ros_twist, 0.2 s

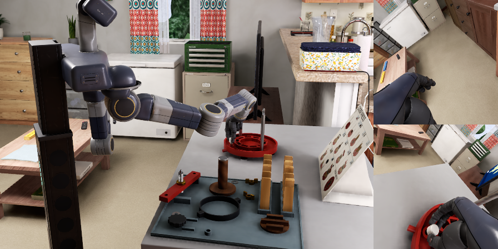R 630 12 73, 1 0 -100, 21 98 0, 13, tips 15 34 124, 24 62 125, 6 62 125, -10 43 56, -22 42 51. L 238 450 94, 0 -9 -100, -48 -87 9, 96, tips 15 12 123, 21 -106 124, 4 -106 125, -13 -107 122, -28 -104 102. Base. Camera -268 -1464 715, 40 86 -32, 91 -42 -1

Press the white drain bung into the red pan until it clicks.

right_twist: {linear: {x: -0.002, y: 0.003, z: -0.023}, angular: {x: 0.00, y: 0.00, z: 0.00}}
right_gripper: {position: 0.000}
right_thumb: {thumb_x: 0.000, thumb_y: 0.000, thumb_z: 0.000}
right_index: {index_x: 0.000, index_y: 0.000, index_z: 0.000}
right_middle: {middle_x: 0.000, middle_y: 0.000, middle_z: 0.000}
right_ring: {ring_x: 0.000, ring_y: 0.000, ring_z: 0.000}
right_little: {little_x: 0.000, little_y: 0.000, little_z: 0.000}
left_twist: {linear: {x: 0.000, y: 0.000, z: 0.000}, angular: {x: 0.00, y: 0.00, z: 0.00}}
left_gripper: {position: 0.096}
left_thumb: {thumb_x: 0.000, thumb_y: 0.000, thumb_z: 0.000}
left_index: {index_x: 0.000, index_y: 0.000, index_z: 0.000}
left_middle: {middle_x: 0.000, middle_y: 0.000, middle_z: 0.000}
left_ring: {ring_x: 0.000, ring_y: 0.000, ring_z: 0.000}
left_little: {little_x: 0.000, little_y: 0.000, little_z: 0.000}
cmd_vel: {linear: {x: 0.000, y: 0.000}, angular: {z: 0.00}}
